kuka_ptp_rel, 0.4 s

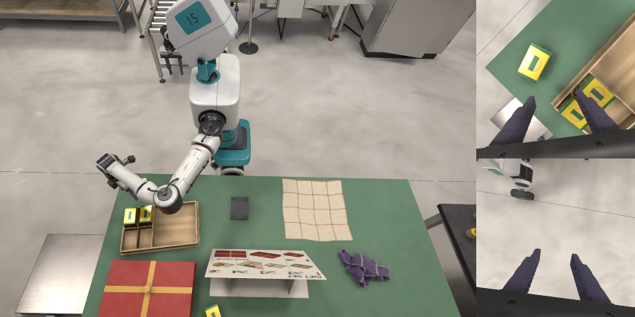R joints 103 94 -99 123 92 -94 -61, 320 -421 972, 0 0 -100, 100 0 0, 58. L joints 88 69 -93 103 -92 86 -89, 439 371 928, 0 1 -100, -83 56 0, 78. Torso joints 387. Base. Camera -42 867 2017, -2 -53 -84, -100 0 2

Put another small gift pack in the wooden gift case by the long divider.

L: PTP_REL {A1 -1.93, A2 -6.58, A3 0.38, A4 4.25, A5 -1.65, A6 -0.85, A7 -18.35}
